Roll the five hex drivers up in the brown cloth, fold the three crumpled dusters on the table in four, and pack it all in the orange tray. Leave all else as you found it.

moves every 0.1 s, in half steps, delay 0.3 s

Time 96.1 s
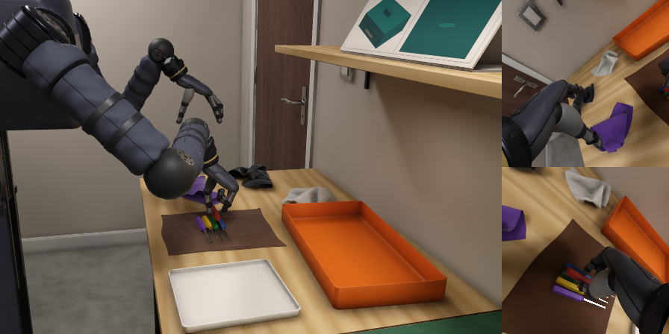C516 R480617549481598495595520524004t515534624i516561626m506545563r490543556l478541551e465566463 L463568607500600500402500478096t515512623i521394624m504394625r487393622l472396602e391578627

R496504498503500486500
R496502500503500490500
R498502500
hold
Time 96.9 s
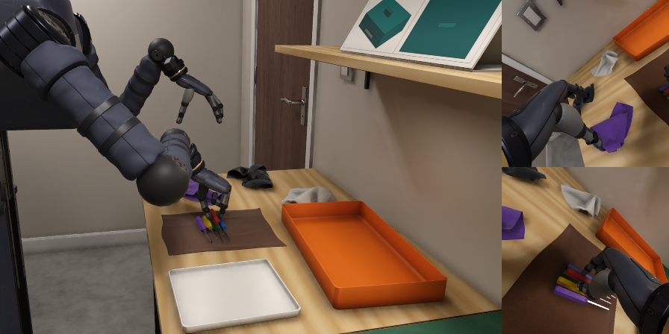C516 R479619549497600499597503525004t515534624i516561626m506545563r490543556l478541551e464568462 L463568607500600500402500478096t515512623i521394624m504394625r487393622l472396602e391578627

Rt500499500i500502500
Rt500498500i500503500
Rt500497500i499504500
Rt500495500i499506500m500500502r500499502l500499501
Rm500501504r500500504l501497503
Ri500502499m500500505r500499504l501498505
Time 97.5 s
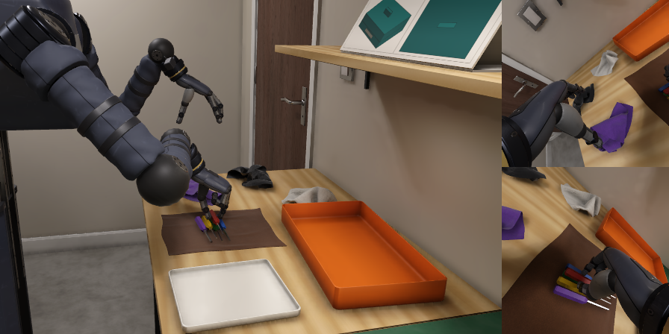C516 R479619549497600499597503525007t515532624i516563626m506545563r490543556l478541551e464568462 L463568607500600500402500478096t515512623i521394624m504394625r487393622l472396602e391578627

Rm500497506r501497504
Ri500499500m500497505r500497504l500500502
Rt500499500m500500505r500499504l500500502
Rr500501503
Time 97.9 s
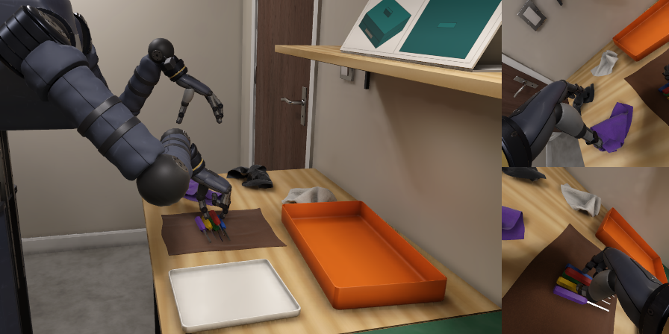C516 R479619549497600499597503525014t515527624i515568625m506545567r490542560l479539555e464568462 L463568607500600500402500478096t515512623i521394624m504394625r487393622l472396602e391578627

Rm500500502r500500502l501500502
Rm500500502r500500502l501500502
Rm500500501
hold
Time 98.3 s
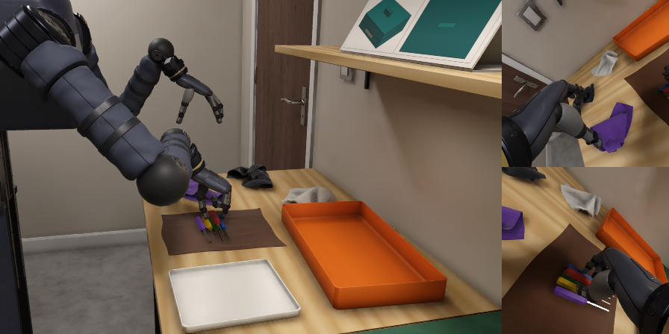C516 R479619549497600499597503525014t515526624i515567626m506543573r490540565l479539558e464568462 L463568607500600500402500478096t515512623i521394624m504394625r487393622l472396602e391578627

Rl500500501
R500498500
R500492500
R500484500
R500474500
R498466496
R495462490
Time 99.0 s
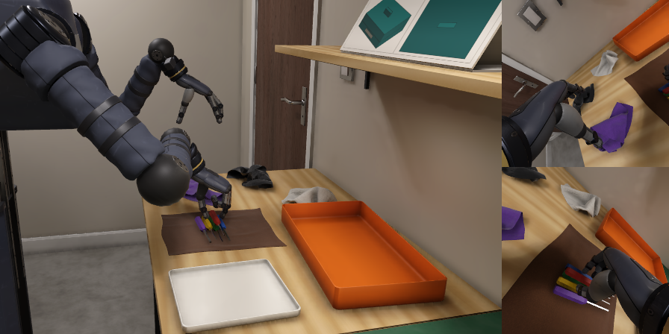C516 R479618549497600500597503525014t515526624i515567626m506543574r490540566l479539560e464568462 L463568607500600500402500478096t515512623i521394624m504394625r487393622l472396602e391578627

R491468479
R486476469
R483484461e501490464
R481490455500500498500e497490460
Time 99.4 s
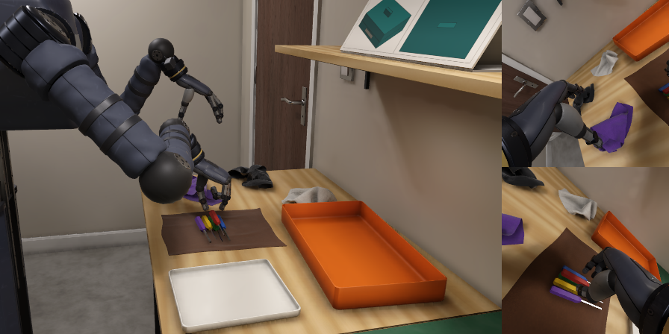C516 R479611547497600500597503525014t515526624i515567626m506543574r490540566l479539560e465566460 L463568607500600500402500478096t515512623i521394624m504394625r487393622l472396602e391578627

R479490452e493492457
R479490452e489494457
R479490454e489492457
R479492454500500498500e487490457
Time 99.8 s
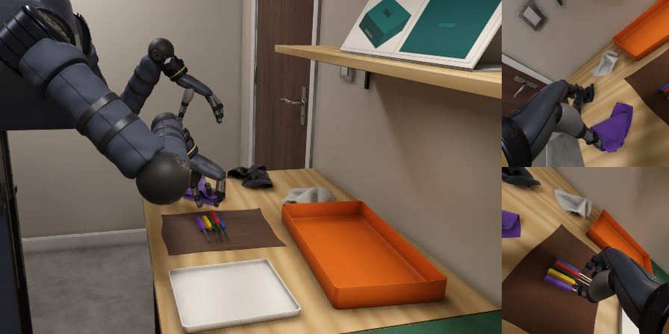C516 R475608539498600500597502525014t515526624i515567626m506543574r490540566l479539560e464564451 L463568607500600500402500478096t515512623i521394624m504394625r487393622l472396602e391578627

R479492452
R479492452
R479490454
R479490454
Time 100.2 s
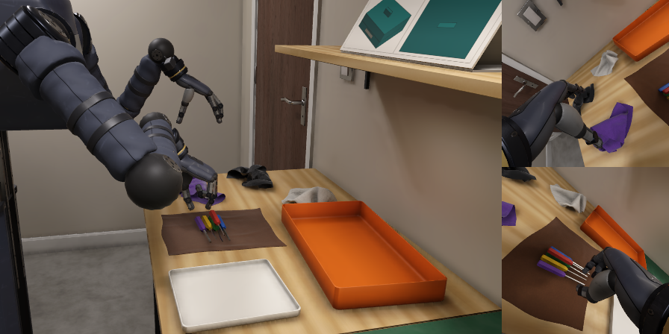C516 R471606529499600500597501525014t515526624i515567626m506543574r490540566l479539560e462562441 L463568607500600500402500478096t515512623i521394624m504394625r487393622l472396602e391578627

R481490457500500498500
R485492463
R488494473
R491498481
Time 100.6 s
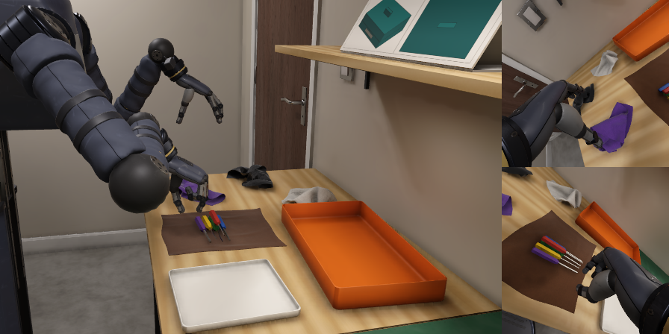C516 R467604519499600500597501525014t515526624i515567626m506543574r490540566l479539560e458560432 L463568607500600500402500478096t515512623i521394624m504394625r487393622l472396602e391578627

R497498490
hold
hold
hold
